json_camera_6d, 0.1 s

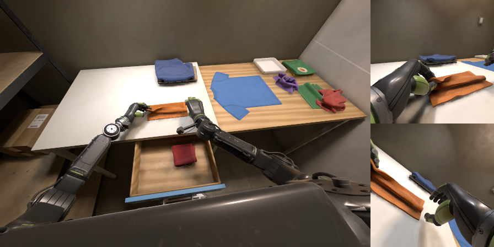R 19 -81 682, -16 -6 99, -20 -98 -9, 40, tips 14 19 124, 21 74 125, 4 74 126, -12 75 122, -28 77 109. L -206 -73 703, 66 -3 75, 11 99 -5, 0, tips 16 -44 123, 20 -57 125, 5 -54 124, -12 -50 122, -28 -53 110. Base. Head -8 55. Camera 1374, 0 -57 -82
{"right": {"position": [0.019, -0.081, 0.682], "rotation": [-0.968, 0.206, -0.142, -0.195, -0.977, -0.086], "gripper": 0.040, "thumb": [0.014, 0.019, 0.124], "index": [0.021, 0.074, 0.125], "middle": [0.004, 0.074, 0.126], "ring": [-0.012, 0.075, 0.122], "little": [-0.028, 0.077, 0.109]}, "left": {"position": [-0.206, -0.073, 0.703], "rotation": [0.746, -0.119, -0.655, 0.111, 0.992, -0.055], "gripper": 0.000, "thumb": [0.016, -0.044, 0.123], "index": [0.020, -0.057, 0.125], "middle": [0.005, -0.054, 0.124], "ring": [-0.012, -0.050, 0.122], "little": [-0.028, -0.053, 0.110]}, "base": [0.000, 0.000, 0.000], "head": [-0.140, 0.959]}

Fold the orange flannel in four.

{"right": {"position": [0.030, -0.084, 0.668], "rotation": [-0.964, 0.219, -0.154, -0.215, -0.976, -0.043], "gripper": 0.040, "thumb": [0.015, 0.020, 0.124], "index": [0.021, 0.074, 0.125], "middle": [0.004, 0.075, 0.126], "ring": [-0.012, 0.075, 0.122], "little": [-0.028, 0.077, 0.109]}, "left": {"position": [-0.206, -0.073, 0.703], "rotation": [0.747, -0.119, -0.655, 0.111, 0.992, -0.055], "gripper": 0.000, "thumb": [0.019, -0.068, 0.111], "index": [0.020, -0.040, 0.118], "middle": [0.005, -0.048, 0.122], "ring": [-0.012, -0.050, 0.122], "little": [-0.028, -0.053, 0.110]}, "base": [0.000, 0.000, 0.000], "head": [-0.139, 0.959]}
